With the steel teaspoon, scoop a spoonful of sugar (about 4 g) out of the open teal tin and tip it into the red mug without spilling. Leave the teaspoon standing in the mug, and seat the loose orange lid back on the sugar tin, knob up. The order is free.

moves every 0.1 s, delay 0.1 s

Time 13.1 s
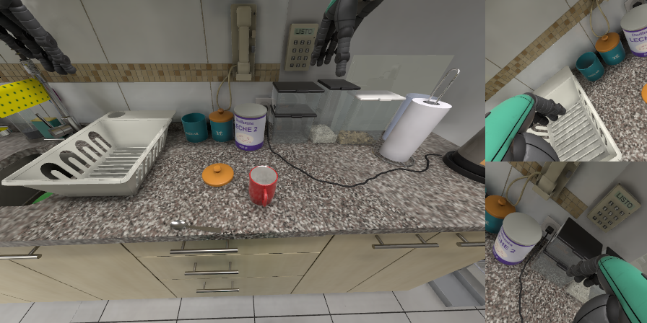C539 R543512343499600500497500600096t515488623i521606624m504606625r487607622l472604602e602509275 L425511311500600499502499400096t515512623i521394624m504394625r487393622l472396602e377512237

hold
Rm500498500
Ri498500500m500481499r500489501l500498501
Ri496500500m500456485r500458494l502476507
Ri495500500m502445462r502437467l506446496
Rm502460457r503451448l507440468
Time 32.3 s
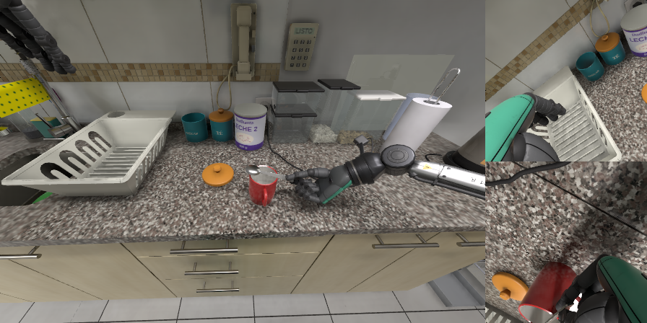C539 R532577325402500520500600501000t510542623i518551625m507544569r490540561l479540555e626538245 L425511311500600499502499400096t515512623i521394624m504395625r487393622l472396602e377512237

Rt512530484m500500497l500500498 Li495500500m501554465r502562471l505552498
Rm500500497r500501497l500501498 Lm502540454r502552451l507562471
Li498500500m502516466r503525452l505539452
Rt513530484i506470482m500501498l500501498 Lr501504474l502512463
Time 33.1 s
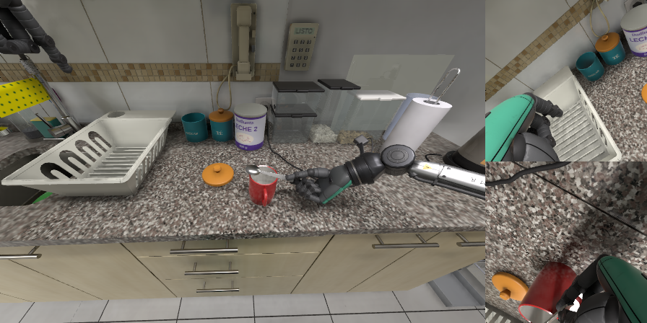C539 R532577325402500520500600501000t511542623i517551625m507545563r490541557l478541551e626538245 L425511311500600499502499400072t515512623i515395624m506456574r490460567l478461561e377512237

Rt514530484r500502499 L506515529503498500500t500488501i500512501
L509522541504498501500t500488500i500513500
R500500500 L511527549505497501500t500490500i500511500
L512529554506497501500t500489500i500512500e510495522
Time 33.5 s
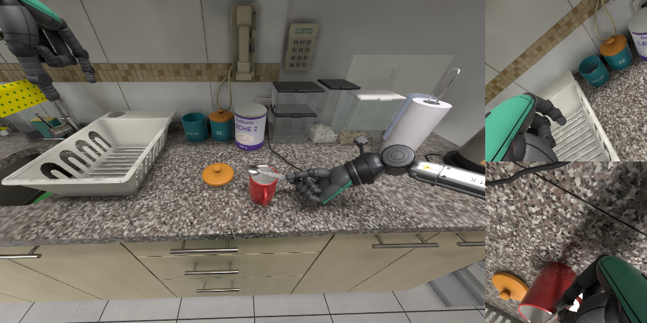C539 R532577325402500520500600501000t511542623i517551625m507545563r490543556l478542551e626538245 L428518324499600503504503400048t515497625i515411625m506457574r490460566l478461560e379512242

Rt515530483i506471482 L511530555506497500500t500488500i500512500e512495524
L511529555506497500500t500490500i500512500e514495526
L511530555506496500500t500491500i500511500
L512529555507496501500t500491500i500505500
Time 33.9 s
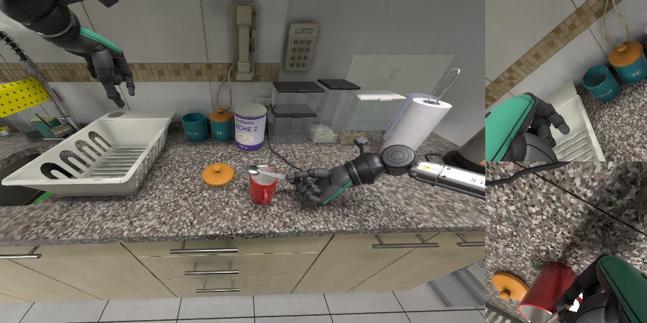C539 R532577325402500520500600501000t511542623i517551625m507545563r490543556l478542551e626538245 L433531347498600509509510401028t515484625i515426626m506457574r490460566l478461560e384510252

Rt516530484i506471483 L512530555507497501500t500501500
L512529556507497501500t501491498i501512497m500500499r500500498l501499498
L512530556506497500500t500498500i500502500m500499500r500500499l501500499e528505534
Rt516531483 L512530555507497500500t500493499i500505499e530507533
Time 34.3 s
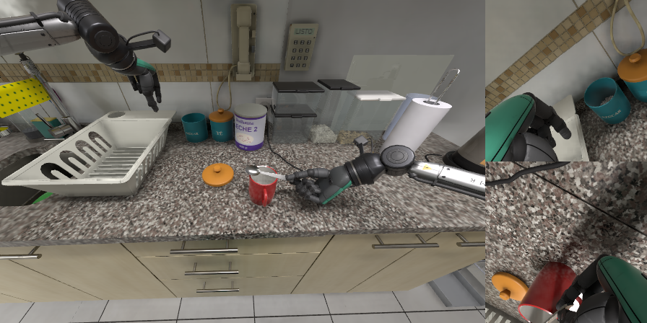C539 R532577325402500520500600501000t512542623i517551625m507545563r490543556l478542551e626538245 L438545373497598517514518403014t516475624i516436624m506457574r490460565l479461559e396511270

L512529555507497501500t501481495i502516495m500500498r500500498l500500498e534509532
L512530555507496501500t500498500i500501500m500500501r500500501l500500501
L511530552506496500500t499505501i498492502m500500501l500500501
L510530546506497500500i498487503
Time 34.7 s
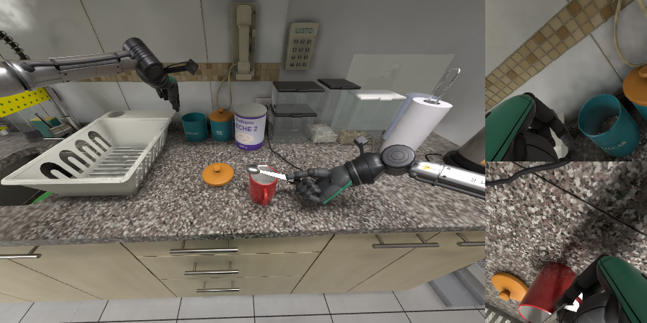C539 R532577325402500520500600501000t513542623i517552625m507545563r490543556l478542551e626538245 L442555393495597524518524405004t516467623i516441623m506456574r490460565l479461559e407514280

Rt516531483 L507528533
L503524516503499501500
L500516505
hold
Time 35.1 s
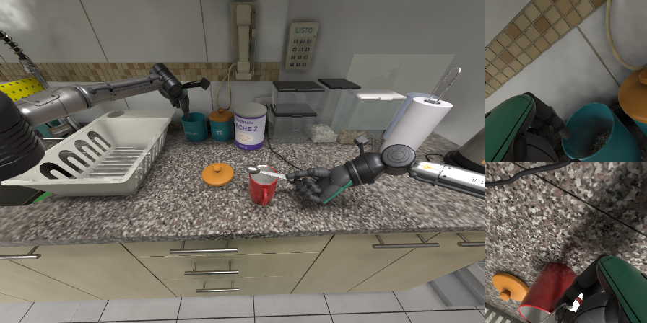C539 R532577325402500520500600501000t515541623i517552625m507545563r490543556l478542551e626538245 L445567405494596528520529406016t515475624i515432625m506456574r490460566l479461560e420523289

hold
hold
L500508502
L500517503501500499500
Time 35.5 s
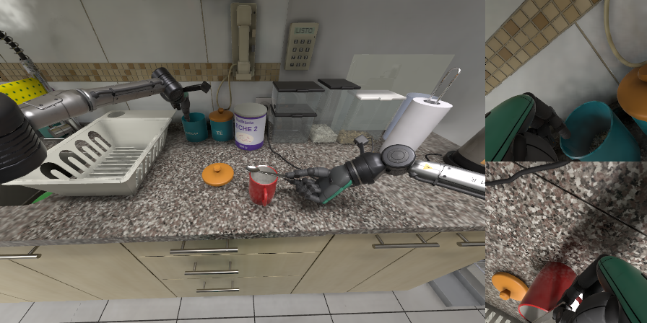C539 R532577325402500520500600501000t519541624i517552625m507545563r490543556l478542551e626538245 L444568405494596528520529406016t515475624i515432625m506456574r490460566l479461560e420524289

L500525503e503508502
Rt492526486i506471483 L500525501
Rt488507497i502489493 L500521500
L500516500
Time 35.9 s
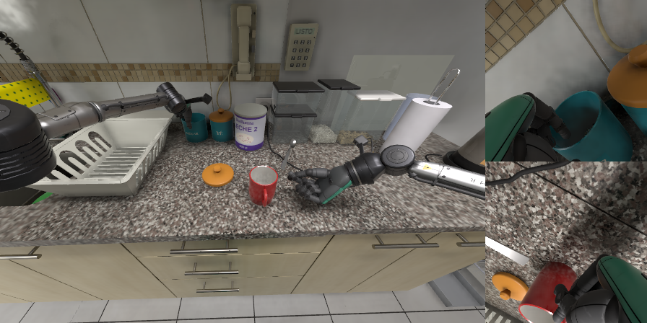C539 R532577325402500520500600501000t531562613i520536618m507545563r490543556l478542551e626538245 L445577406494596529520529407016t515475624i515432625m506456574r490460566l479461560e421527290

Ri503486491 L500509500
Rt487504499i503485489
Ri504484489
Rt483476513i498512506m499499512r500497510l501497509
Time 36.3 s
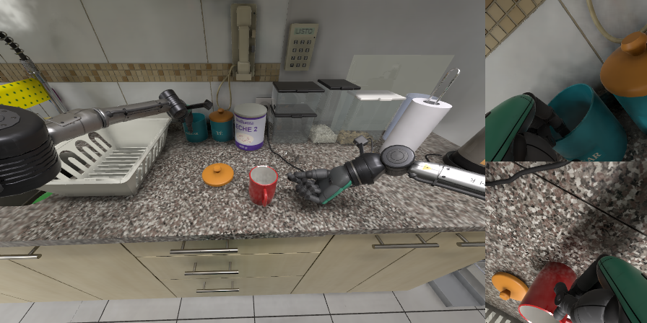C539 R532577325402500520500600501000t532565612i519538619m507545563r490543556l478542551e626538245 L445581406494596529520530407016t515475624i515432625m506456574r490460566l479461560e421529290

Rt483475512
Rt484478511i498510504
Rt485486507i499503500m500500502l500500501 L499499500
Rt489494503i499499499m500500498r500500498l500501498 L499498500
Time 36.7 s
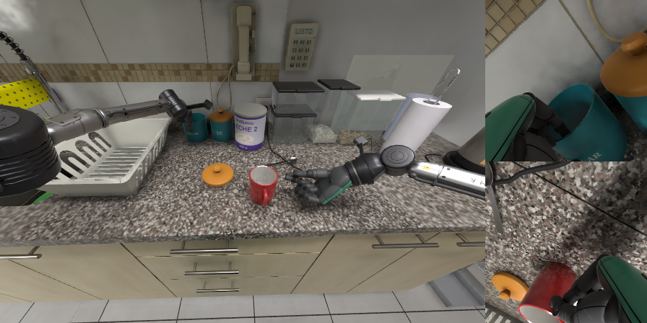C539 R532577325402500520500600501000t528550621i517548625m506544574r490540565l479539560e626538245 L445581406494596529520530407016t515475624i515432625m506456574r490460566l479461560e421529290

Rt489492503i498504500
Ri498505501m500500499r500500499l500500499
Ri497505501m500500501r500500501l500500501
Rt490492502r500500502
hold
Rt491492502i497504501
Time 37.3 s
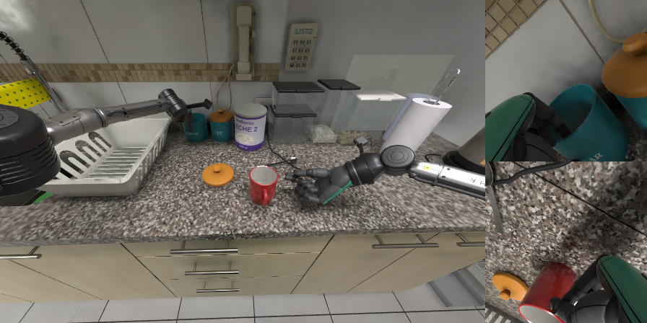C539 R532577325402500520500600501000t528549622i517548625m506544573r490540565l478539559e626538245 L444580406494596529520530407016t515475624i515432625m506456574r490460566l479461560e421529290

Rt491494502i496503501
Rm500500499r500500499l501500499 Lt500498500i500502500
Rt492495501i496502500m500500498r500501498l501500498 Lt500496500i500504500
Rm501500497r500500497l500500497 Li500504500
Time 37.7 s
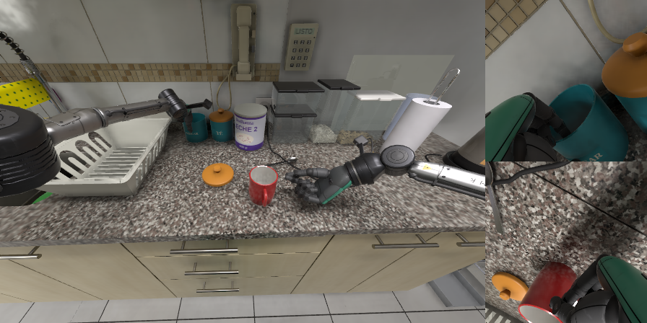C539 R532577325402500520500600501000t528549620i517548624m506544573r490540565l479539558e626538245 L444580406494596529520530407014t515474624i515433625m506456574r490460566l479461560e421529290

Rt493494501m501500497r500500497 Lt500496500i500504500
Ri496503501m500500497r500501498 Lt500497500i500504500
Rt493494502i495504501r500501498l501501499 Lt500497500i500505500
Rt493494502 Lt500497500i500505500
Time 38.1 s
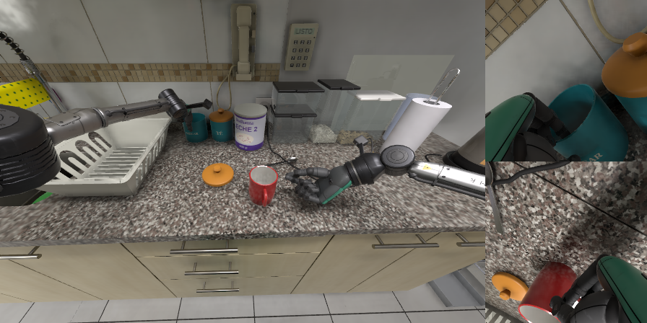C539 R532577325402500520500600501000t528549619i517547624m506544569r490541561l479540556e626538245 L444580406494596529520530407006t515469624i515439625m506456574r490460566l479461560e421529290

Rt494493502 Lt500497500i501505500
Lt500497500i501505500
Rt493494502 Lt500497500i501505500
Lt500497500i500505500
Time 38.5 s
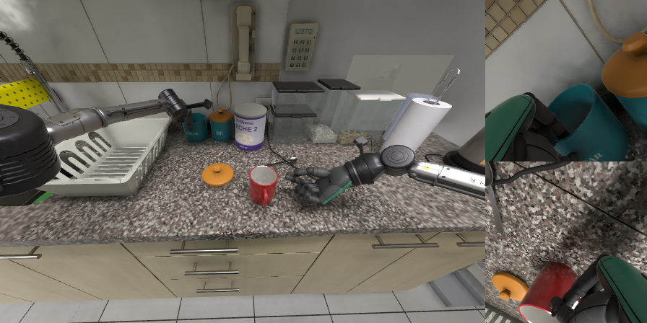C539 R532577325402500520500600501000t528548619i517547624m506544569r490541561l479540555e626538245 L444580406494596529520530407000t515466624i516444626m506456574r490460566l479461560e421529290

Lt500497501i500504500
Lt500496500i500500499
Lt500495500
Lt501491497i502512496m500500499r500500499l500500499
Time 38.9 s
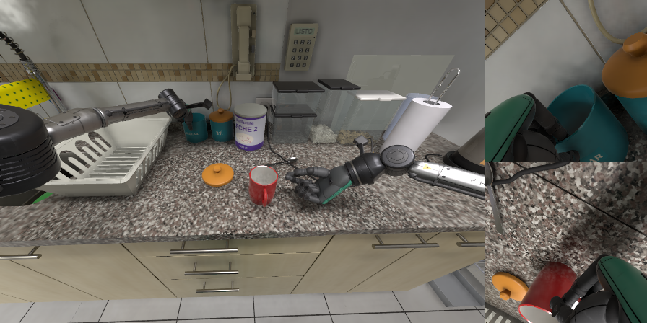C539 R532577325402500520500600501000t528548619i517547624m506544569r490541561l479540555e626538245 L444580406494596529520530407000t515463625i516446626m506456574r490460566l479461560e421529290

Lt502482492i504521491m500500497r500500497l500500497
Rt493494502 Lt503477490i505523490l501500497
Lt502483494i502512495m500500497r500500497l501499497
Lt502487496i502509497m500500497r500500497l501499497
